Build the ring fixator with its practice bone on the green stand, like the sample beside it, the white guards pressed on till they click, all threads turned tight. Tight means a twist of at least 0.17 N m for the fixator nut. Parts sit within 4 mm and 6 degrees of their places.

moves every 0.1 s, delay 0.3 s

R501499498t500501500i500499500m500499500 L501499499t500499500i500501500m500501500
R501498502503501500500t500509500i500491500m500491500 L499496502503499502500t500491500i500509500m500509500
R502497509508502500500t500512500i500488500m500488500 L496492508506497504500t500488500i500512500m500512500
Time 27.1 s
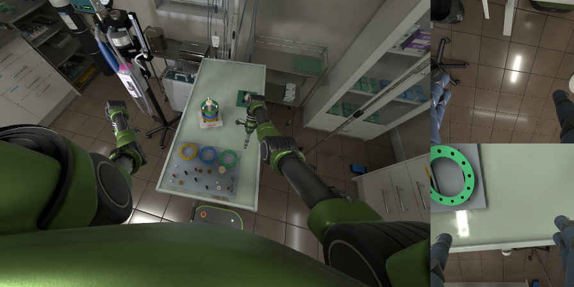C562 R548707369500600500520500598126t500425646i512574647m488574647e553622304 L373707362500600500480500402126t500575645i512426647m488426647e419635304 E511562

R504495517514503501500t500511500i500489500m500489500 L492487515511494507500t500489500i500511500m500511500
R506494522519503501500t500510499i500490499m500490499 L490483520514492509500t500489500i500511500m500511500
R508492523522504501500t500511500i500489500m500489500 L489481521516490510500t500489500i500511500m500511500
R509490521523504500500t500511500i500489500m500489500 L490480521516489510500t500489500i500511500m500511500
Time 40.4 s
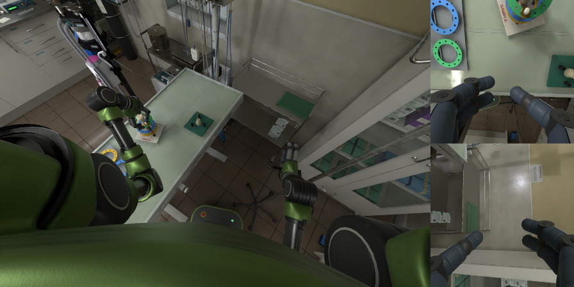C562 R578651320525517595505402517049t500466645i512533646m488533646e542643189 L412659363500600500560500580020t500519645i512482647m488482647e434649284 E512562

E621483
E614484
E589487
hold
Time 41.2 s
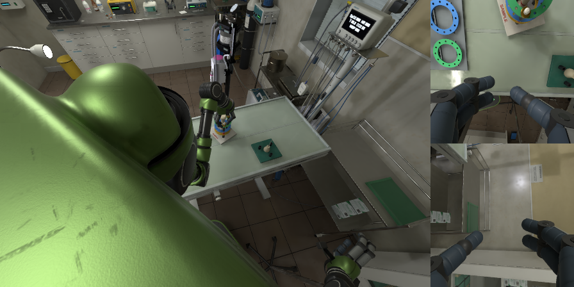C557 R615653248580517558514402510049t500466645i512533646m488533646e504644169 L514660386500600500597500523020t500519645i512482647m488482647e480651311 E551557

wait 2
L494501507506505504500
L488503517513510509500
L481505527520516515500
L477505532523520519500
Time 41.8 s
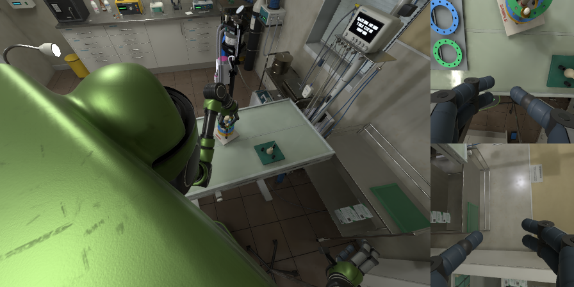C556 R616653246581517556514402510049t500466645i512533646m488533646e503644169 L516660386500600500598500522020t500519645i512482647m488482647e482651311 E552557

L475505534524523522500
L476504533523524524500
L477503530521525525500
L480502527519526526500
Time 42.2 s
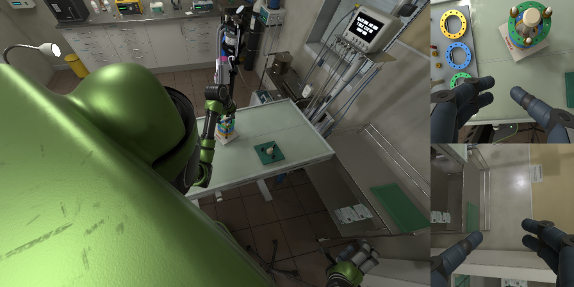C556 R616653246581517556514402510049t500466645i512533646m488533646e503644169 L508663398482594529598518501020t500519645i512482647m488482647e482652310 E552557

L482501525517527527500
L485501522515528527500
L488501519512529528500
L491503516510529528500
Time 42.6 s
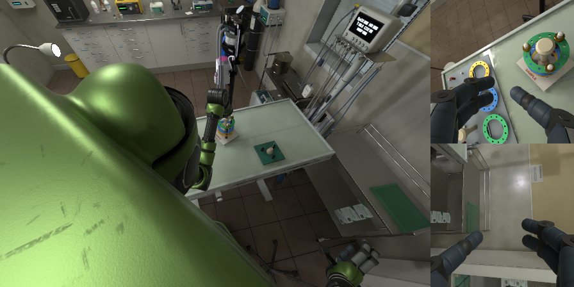C556 R616653246581517556514402510049t500466645i512533646m488533646e503644169 L502663408470579554587545482020t500519645i512482647m488482647e482652308 E552557

L493505513507529529500
L495507510505529529500
L497508507503529529500
L499511505501529529500
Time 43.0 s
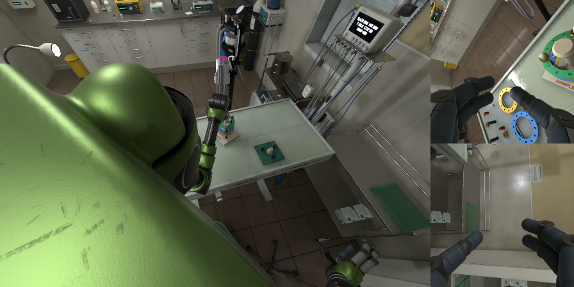C556 R616653246581517556514402510049t500466645i512533646m488533646e503644169 L497664416471557577553577464020t500519645i512482647m488482647e481653304 E552557

L500514502499529529500
L500517499497529529500
L501520496496529529500
L501522493494528529500
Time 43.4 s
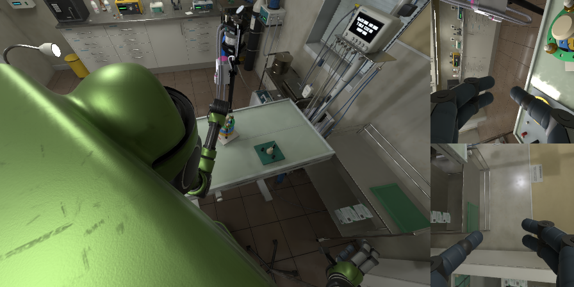C556 R616653246581517556514402510049t500466645i512533646m488533646e503644169 L497667419480547586514588455020t500519645i512482647m488482647e480654302 E552557

L500526490492528529500
L499527488490527529500
L497530485488527528500
L495531482486527528500
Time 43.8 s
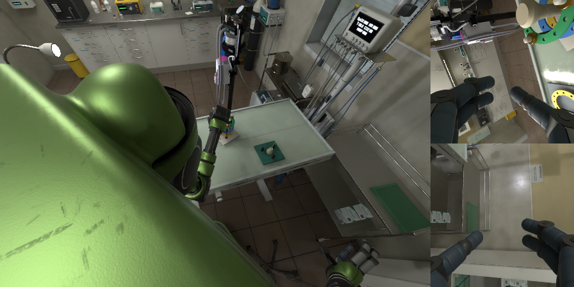C556 R616653246581517556514402510049t500466645i512533646m488533646e503644169 L498676418496548588461580455020t500519645i512482647m488482647e479655297 E552557

L493532480485526528500
L491533477484526528500
L489533475483525527500
L487533473482524527500
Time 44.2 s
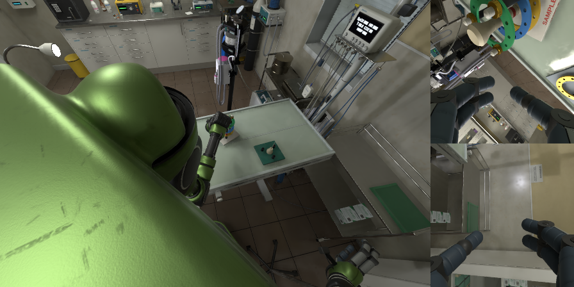C556 R616653246581517556514402510049t500466645i512533646m488533646e503644169 L496687412505561579423553464020t500519645i512482647m488482647e478655294 E552557

L484532471481523527500
L481532469479523527500
L479529468478523527500
L477527467477522527500
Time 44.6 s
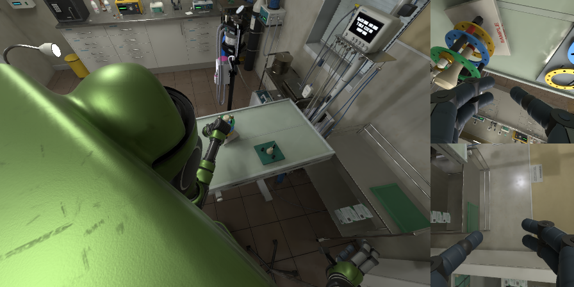C556 R616653246581517556514402510049t500466645i512533646m488533646e503644169 L492700403503578562403517483020t500519645i512482647m488482647e477656290 E552557

L475525466477521527500
L473523466476520526500
L471520465476520526500
L470517465475519526500
